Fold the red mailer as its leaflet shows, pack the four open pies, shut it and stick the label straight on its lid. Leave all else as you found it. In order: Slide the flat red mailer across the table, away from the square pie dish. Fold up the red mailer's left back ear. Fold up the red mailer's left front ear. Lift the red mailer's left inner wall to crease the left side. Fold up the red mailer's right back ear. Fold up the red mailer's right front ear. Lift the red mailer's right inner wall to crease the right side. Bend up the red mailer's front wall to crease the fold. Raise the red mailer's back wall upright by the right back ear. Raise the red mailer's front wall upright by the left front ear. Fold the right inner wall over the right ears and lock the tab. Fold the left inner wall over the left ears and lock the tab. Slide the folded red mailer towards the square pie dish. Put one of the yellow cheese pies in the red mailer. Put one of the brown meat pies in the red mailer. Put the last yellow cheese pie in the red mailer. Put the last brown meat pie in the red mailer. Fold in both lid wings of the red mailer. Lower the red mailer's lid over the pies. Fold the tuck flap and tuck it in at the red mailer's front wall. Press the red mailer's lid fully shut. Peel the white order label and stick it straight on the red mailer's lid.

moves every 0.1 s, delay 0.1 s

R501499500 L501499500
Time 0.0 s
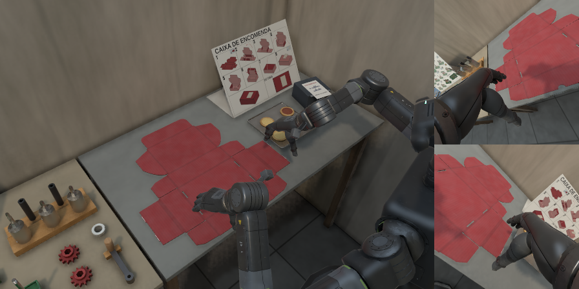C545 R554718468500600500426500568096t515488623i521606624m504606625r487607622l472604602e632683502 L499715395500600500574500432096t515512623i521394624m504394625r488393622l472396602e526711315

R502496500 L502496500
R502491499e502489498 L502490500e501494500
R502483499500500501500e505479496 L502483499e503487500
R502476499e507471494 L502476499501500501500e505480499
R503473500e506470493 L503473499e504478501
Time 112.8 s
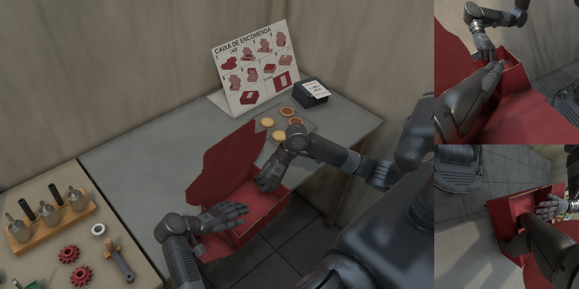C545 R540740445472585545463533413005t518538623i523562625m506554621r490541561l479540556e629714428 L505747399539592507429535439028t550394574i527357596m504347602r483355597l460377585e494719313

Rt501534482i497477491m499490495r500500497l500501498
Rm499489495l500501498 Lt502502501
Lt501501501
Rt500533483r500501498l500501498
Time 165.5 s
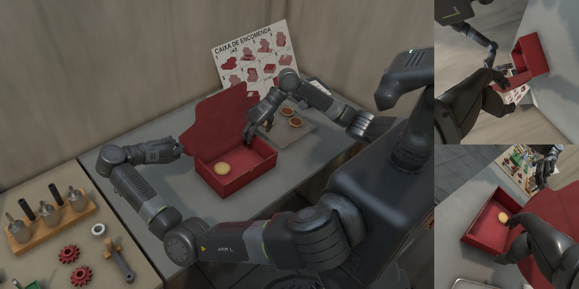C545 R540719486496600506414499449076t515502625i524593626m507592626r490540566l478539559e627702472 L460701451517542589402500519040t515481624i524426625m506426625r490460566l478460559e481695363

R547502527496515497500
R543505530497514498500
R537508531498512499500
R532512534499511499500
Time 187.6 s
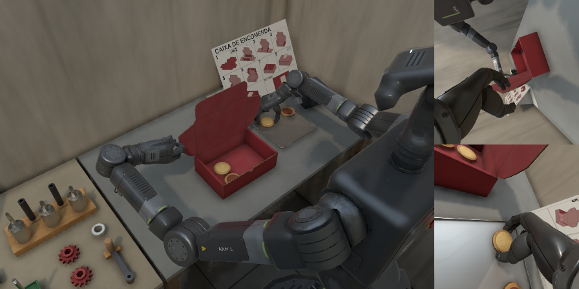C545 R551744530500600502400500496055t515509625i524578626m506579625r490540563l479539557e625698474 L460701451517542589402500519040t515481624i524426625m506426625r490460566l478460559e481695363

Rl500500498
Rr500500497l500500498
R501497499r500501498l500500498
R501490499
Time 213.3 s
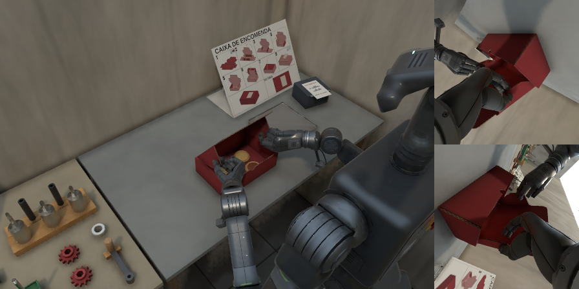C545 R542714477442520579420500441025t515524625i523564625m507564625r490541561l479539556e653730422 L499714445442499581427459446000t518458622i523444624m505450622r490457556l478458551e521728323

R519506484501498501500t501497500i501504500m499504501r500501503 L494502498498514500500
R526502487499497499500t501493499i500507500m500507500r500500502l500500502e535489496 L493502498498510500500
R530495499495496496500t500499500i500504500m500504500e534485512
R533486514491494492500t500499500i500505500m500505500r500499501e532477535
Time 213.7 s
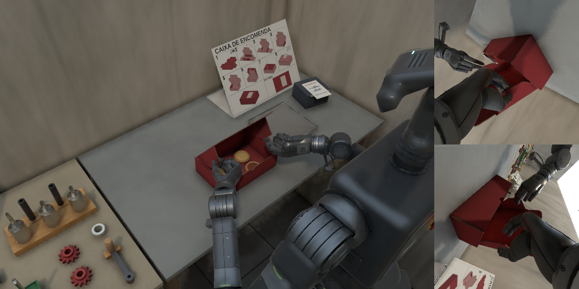C545 R551715472439522576422500438039t515518624i524572625m506572625r490541565l479539559e665726421 L498714445453499588420458457000t518457622i523443624m506449623r490457556l478458551e507721319

R532478524488493489500t499500500i500504500m500503500r500499501 L499502501499500500500
R523472526486493488500t500498500i500504500m500504500
R514471523486494487500i500503500
R509470521487494486500t500496500i500504500m500505500r500500501
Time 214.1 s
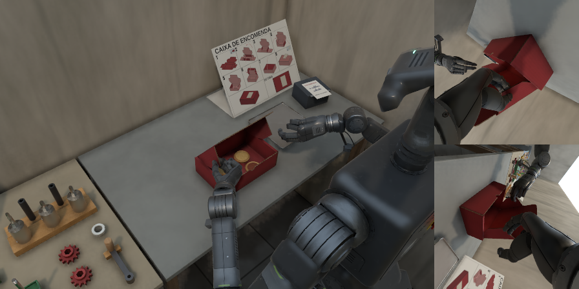C545 R561707480438544565428500431044t515517624i524576625m506576625r490540566l479539559e672714443 L498714445453499588420458456000t518457622i523443624m506449623r490457556l478458551e507721318

R507471519487495487500m500503500
R502474515485499490500t500495500i500504500m500504500 Lt492472483m500502499
R496478509484504492500t500497500
R491480506484508494500t500496500i500504500m500504500
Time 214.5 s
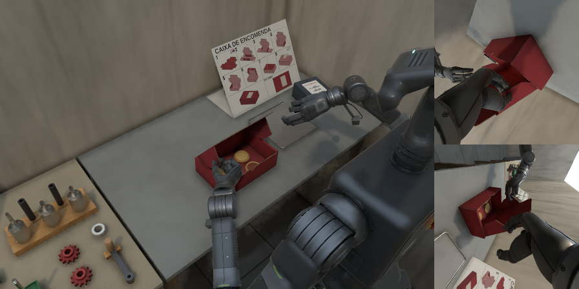C545 R563697486444564553429497429053t515513624i524580625m506581625r490540566l479539559e667704460 L498714445453499588420458457000t517457622i523443624m506448623r490457556l478458551e507721318

R490482504484510495500
R489483503483511495500t500496500i500504500m500503500e472495518
R489483503483511495500m500503500
R489483504483511495500t500497500i500503500m500503500
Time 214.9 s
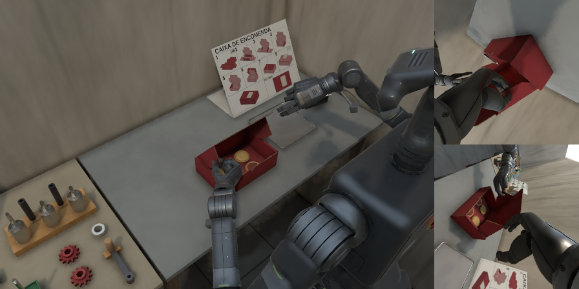C545 R559691487456579543420487442060t515509624i524584625m506584625r490540566l479539559e657701468 L498714445453499588420459457000t517457622i523443624m506448623r490457556l478458551e507721318

R490484504484511495500t500497500i500503500m500503500 Li496522488m500502500
R490484504484511495500t500497500i500503500m500503500
R489484504484511495500t500497500i500503500m500503500
R489483504484511495500t500497500m500503500
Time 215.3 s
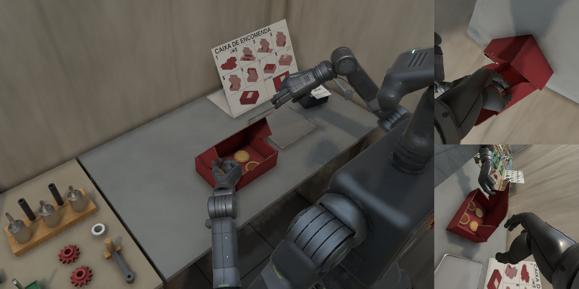C545 R556685488468590530411482458067t514506624i524588625m507588625r490540566l479539559e647697474 L498714445453499588420459457000t517457622i524443624m506448624r490457556l478458551e507721318

R490484504484511495500t501497500i500503500m500503500
R490483504484511495500t501497500
R490484504484511496500t500496500i500504500m500503500
R490484504483511496500t500497500
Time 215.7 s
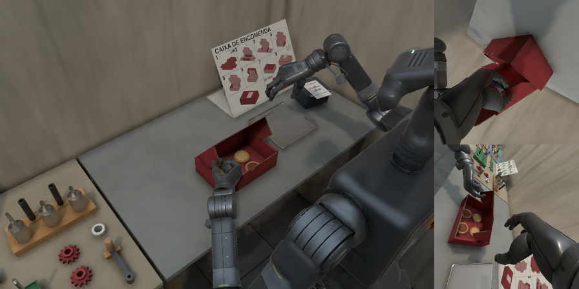C545 R552679489477596513405481476073t515503625i524591625m507591625r490540566l479539559e638691479 L498714445453499588420459457000t517458622i524443624m506448624r490457556l478458551e507721318

R488486502485511496500t500497500i500503500m500504500
R478489496489512497500t500498500i500502500
R467493488493514499500t500496500i500504500m500504500
R458497481497515500500
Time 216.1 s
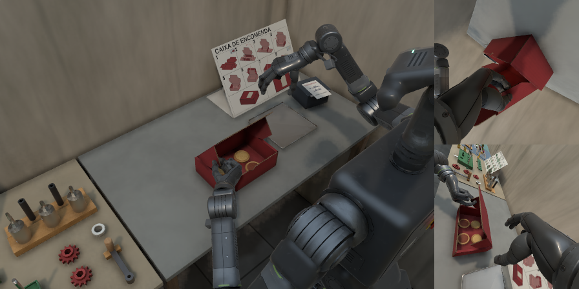C545 R545675487482598500402482496081t515499625i524595625m507595625r490540566l479539559e628688481 L498714445453499588420459457000t517458622i524443624m506448624r490457556l478458551e507721318

R453498477499516501500t500497500i500503500m500503500
R451499476501516501500t500497500i500503500m500503500
R452499477501517502500t500496500i500504500m500504500
R453499477501517502500m500504500
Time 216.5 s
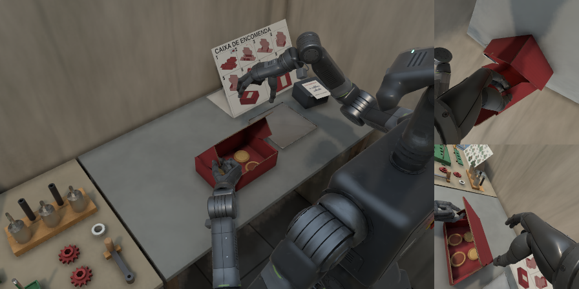C545 R526675478482598504403481517090t515494624i524599625m507599625r490540566l479539559e613686479 L498714445453499588420459457000t517458622i524443624m506448624r490457556l478458551e507721318

R453500477500516502500t500497500i500503500m500504500
R454499477500516501500t500498500i500502500m500503500e459488488
R459499480500514501500i500502500e468480494 Lt493472484i494524487
R476499488501509501500t500499500e483483499
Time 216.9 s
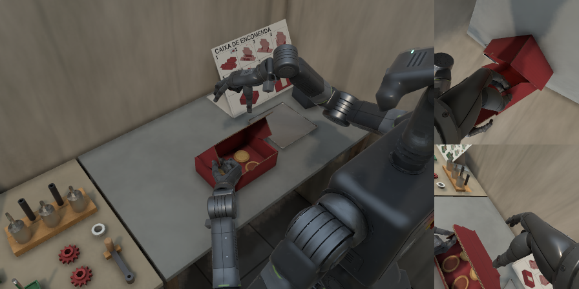C545 R508675470482598508409480538096t515491624i524603625m507603625r490540566l479539559e597682474 L498714445453499588420459457000t517457622i524443624m506448624r490457556l478458551e507721318

R492499496
hold
hold
hold
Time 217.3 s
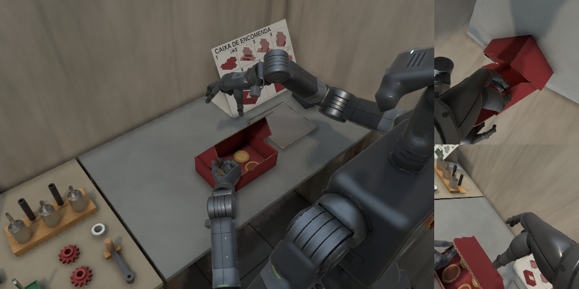C545 R505675469481598509411479540096t515491624i524603625m507603625r490540566l479539559e596680474 L498714445453499588420459457000t516458622i524443624m506448624r490457556l478458551e507721318

hold
hold
R501500501
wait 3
R507506495t500501500i500499500e508500504
R513512490t500506501i500498500m500498500r500500499e516501508
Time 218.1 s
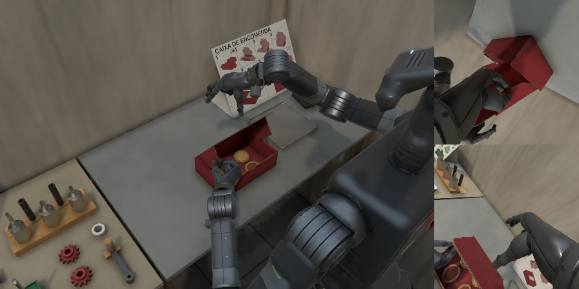C545 R506676468481598509411479540096t515491624i524603625m507603625r490540566l479539559e597680475 L498714445453499588420459457000t516457622i524443624m506448624r490457556l478458551e507721318

R516516487t500503500i500499500r500499500e517505507
R515516487499499498500t500502501i500499500m499500500r500499500
R511517488496499493500t500499500r500500501
R506518490494500488500t500497500i500501500m500502500
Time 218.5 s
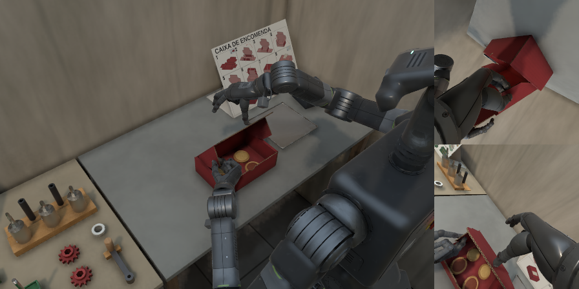C545 R511682463484598507410483540091t515495625i524601625m506602625r490540566l479539559e601682476 L498714445453499588420459457000t517457622i524443624m506448624r490457556l478458551e507721318

R504521491493500485500t501495499i500502500r500501500 Lt493473485i495525486m500503498
R504524492493500483500t501495499e490492498
R504528494493500483500t501496499e494486502
R504530495493500484500t501500500e497484505
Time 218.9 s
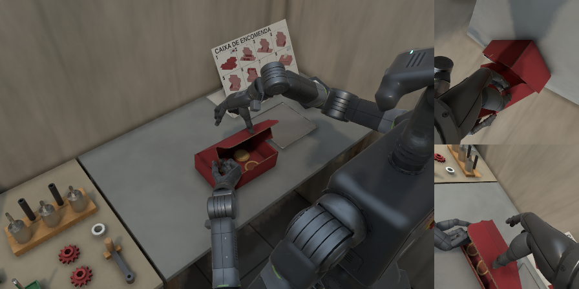C545 R513691460507600498409507540096t515489623i524603625m507603625r490540566l479539559e597679476 L498715445453500588420459457000t516456621i523442625m506447624r490457556l478458551e507721318

R504528497495500490500t500508502i500498501m500497500r500500499e500493503
R504523499t501518505i499494502m500493501r500500497l500501498 Lt494475487m500505498
R504516499501500503500t501533505i499487503m500487501l501500497
R504512499503500507500t503537503i499485503m500485500r500500497l501500497
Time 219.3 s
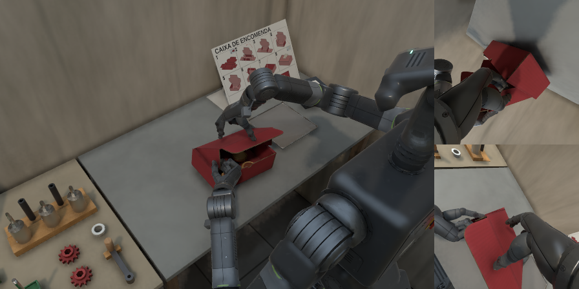C545 R514699459516599493410517540087t513495625i523597627m506596626r490541564l479540558e598678477 L497715445453500588420458457000t514456621i523442625m506446624r490457556l478458551e507721319

R504509500504500509500t504541500i499483502m500484499r500500497l501501498
R503509501504500508500t504532497i500489499r500500497l501500498
R502510501504500508500t505526495i500492498m500493498r500500497l500500498 L501496501
R502510501503501508500t505515494i500493496m500493498r500500497l500500498
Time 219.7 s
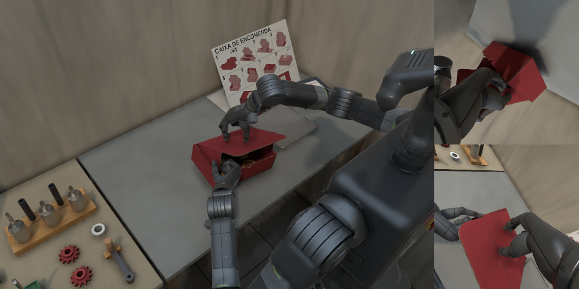C545 R515701459507600498409507540040t510525625i523579628m506581625r490540561l479540555e602681477 L497715445453500588420458457000t515457622i523443624m506446624r490457556l478458551e507721319

R502511500503501508500t506486499i501502498m500501501r500500505l500500505
R502510500503500508500t507488500i501498499m500496501
R502511501503500508500t508481501i501505500m500503501
R503511503503500507500t507487500i500502500m500501500l500500501
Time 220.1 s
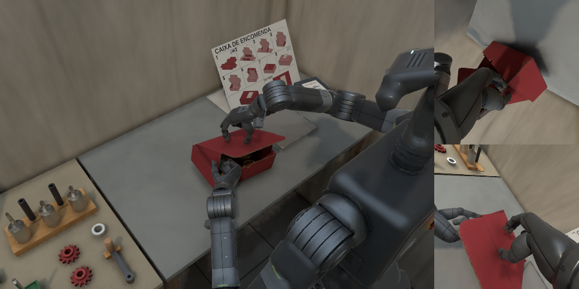C545 R515702459498600501409497540049t515514623i524578626m506578625r490540565l479539560e606684478 L498715445453501588420459457000t515456622i523443624m507446624r490457556l478458551e507721319

R503512503503500507500t505485500i500508500m500508500
R502511504503500507500t501493500i500503500m500503500
R502511504503500507500i500502500m500503500
R502510505504500507500t493502501i500497500m500498500
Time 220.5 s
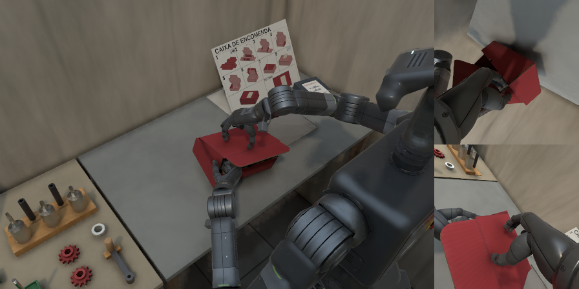C545 R515703460490599504409489540068t525500623i524583626m506583625r490540566l479539559e610686478 L498715445453500588420459457000t515456622i523442625m507445625r490457556l478458551e507721319

R502510505504500507500t491507501 Lt495477487m499508497
R502511505504500507500t489508501i500498500
R502511505504500505500 Li496524487m499508496
Rt489509501
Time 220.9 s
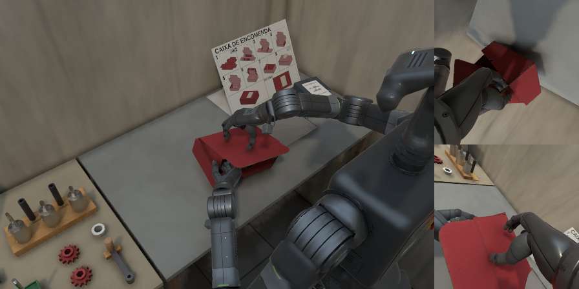C545 R516703460483598506410483540065t525502624i524581626m506582625r490540566l479539559e613688478 L498715445453500588420459457000t515456622i523442625m506445625r490457556l479458551e507721319

hold
hold
Rt490508501 Lt495477487i495526486
hold
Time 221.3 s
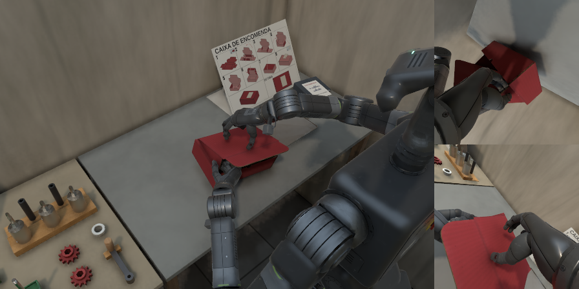C545 R515703460483598506410482540063t525503624i524581626m506581625r490540566l479539559e613688478 L498715445453501588420459457000t515456622i523442625m506445625r490457556l479458551e507721319

hold
hold
Rt490506501i500498500m500498500
Rt491516500i500494499m500494499r500500498l500500498
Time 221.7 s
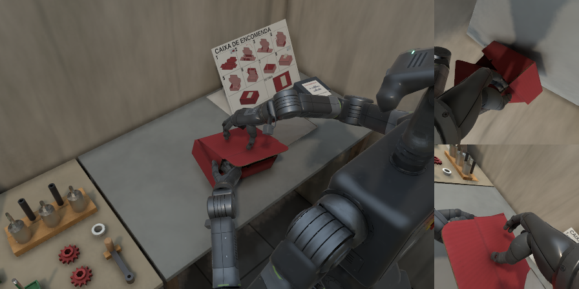C545 R515703460483598506410482540062t525504624i524581626m506581625r490540566l479539559e613688478 L498715445453501588420459457000t515456622i523442625m506446625r490457556l479458551e507721319

R501511505t492527498i499488498m500489497r500500497
Rt493533496i499487498m499487497l501500497
R501504503t494499500i500506501m500505501r500500502l500500502 Lt496475486m500506497
R500497501t496491501r500500502l500500502
